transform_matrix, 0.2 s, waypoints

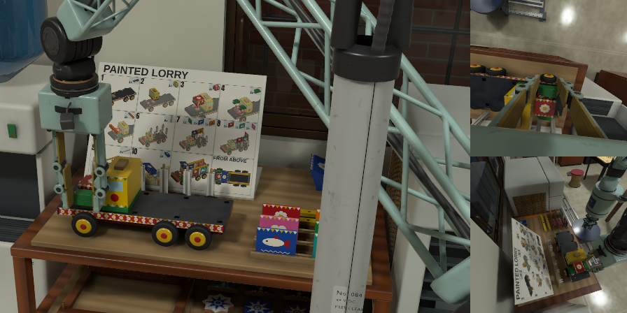R 599 712 107, 5 0 -100, 0 100 0, 51. Camera -606 243 756, 91 12 -40, 15 -99 4
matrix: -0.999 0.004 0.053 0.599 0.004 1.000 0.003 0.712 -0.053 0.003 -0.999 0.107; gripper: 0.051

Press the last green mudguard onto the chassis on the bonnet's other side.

matrix: -0.999 0.004 0.054 0.598 0.004 1.000 0.003 0.711 -0.053 0.004 -0.999 0.100; gripper: 0.043
